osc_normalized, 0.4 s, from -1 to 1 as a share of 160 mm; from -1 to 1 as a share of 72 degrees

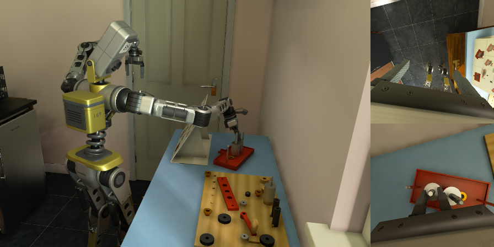R 512 -552 973, 17 -39 -91, -91 -41 0, 26. L 498 179 1226, 0 0 -100, 0 -100 0, 110. Base. Camera -972 -1106 1626, 80 49 -35, 53 -85 3

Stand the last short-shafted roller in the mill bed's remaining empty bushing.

[-0.006, -0.002, 0.180, 0.000, 0.000, 0.000, 0.52, 0.000, 0.000, 0.000, 0.000, 0.000, 0.000, -1.00, 0.000, 0.000, 0.000]
